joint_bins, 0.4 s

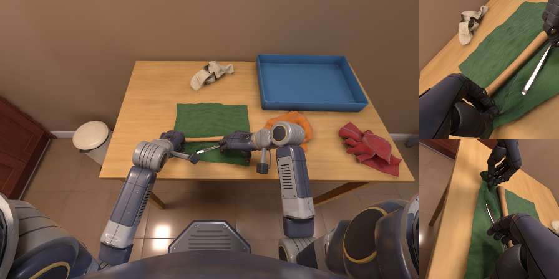R joints 34 3 -37 105 35 -88 -58, 390 -92 898, 1 1 -100, 41 91 2, 78, tips 15 0 125, 21 93 126, 4 94 126, -13 94 122, -27 95 107. L joints -28 -8 11 113 -4 -66 9, 412 111 895, 4 -1 -100, -98 17 -4, 0, tips 14 -51 120, 22 -53 125, 5 -54 125, -13 -49 122, -28 -52 109. Torso joints 677. Base. Head 0 60. Camera 99 0 1522, 50 0 -87, 0 -100 0

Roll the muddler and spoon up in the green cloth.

128 129 128 120 132 129 116 222 128 127 128 128 130 128 128 129 128 128 130 128 128 129 127 128 128 128 128 128 128 128 0 128 128 128 128 128 128 128 128 128 128 128 128 128 128 128 128 128 128 128 128 128
